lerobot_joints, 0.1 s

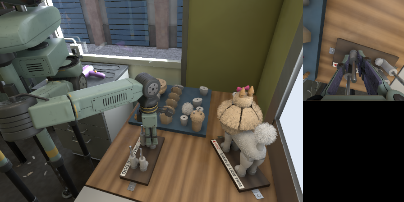R joints 97 107 -85 127 -74 84 36, 550 -199 67, 0 -1 -100, -10 -99 1, 21. Torso joints 618. Base. Camera 538 -744 631, 3 82 -57, 99 -9 -7
{"j1.pos": 96.6, "j2.pos": 106.6, "j3.pos": -85.4, "j4.pos": 126.5, "j5.pos": -74.3, "j6.pos": 84.0, "j7.pos": 35.6, "grip.pos": 17, "t1.pos": 618.0, "forward.pos": 0.0, "left.pos": 0.0, "turn_left.pos": 0.0}

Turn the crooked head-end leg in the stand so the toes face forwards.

{"j1.pos": 96.7, "j2.pos": 106.5, "j3.pos": -85.2, "j4.pos": 126.6, "j5.pos": -74.2, "j6.pos": 84.4, "j7.pos": 40.4, "grip.pos": 15, "t1.pos": 617.6, "forward.pos": 0.0, "left.pos": 0.0, "turn_left.pos": 0.0}
